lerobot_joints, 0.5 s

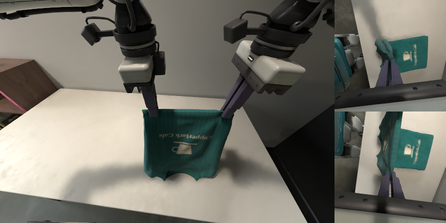R joints 106 42 -75 110 -71 104 -19, 395 -150 345, 6 7 -100, 100 4 6, 6. L joints 122 28 -94 106 -62 88 -10, 386 63 345, 7 -6 -100, 100 4 7, 7. Torso joints 402. Base. Camera 151 6 574, 71 5 -70, 7 -100 0
{"right_j1.pos": 106.0, "right_j2.pos": 41.8, "right_j3.pos": -75.2, "right_j4.pos": 110.4, "right_j5.pos": -71.2, "right_j6.pos": 104.1, "right_j7.pos": -19.4, "right_grip.pos": 5, "left_j1.pos": 122.5, "left_j2.pos": 27.9, "left_j3.pos": -94.1, "left_j4.pos": 106.3, "left_j5.pos": -62.5, "left_j6.pos": 88.4, "left_j7.pos": -9.6, "left_grip.pos": 5, "t1.pos": 401.9, "forward.pos": 0.0, "left.pos": 0.0, "turn_left.pos": 0.0}

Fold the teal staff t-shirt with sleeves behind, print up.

{"right_j1.pos": 102.2, "right_j2.pos": 36.8, "right_j3.pos": -79.8, "right_j4.pos": 97.1, "right_j5.pos": -78.6, "right_j6.pos": 101.0, "right_j7.pos": -29.8, "right_grip.pos": 6, "left_j1.pos": 115.9, "left_j2.pos": 25.0, "left_j3.pos": -97.4, "left_j4.pos": 94.0, "left_j5.pos": -68.1, "left_j6.pos": 87.6, "left_j7.pos": -19.6, "left_grip.pos": 6, "t1.pos": 401.8, "forward.pos": 0.0, "left.pos": 0.0, "turn_left.pos": 0.0}
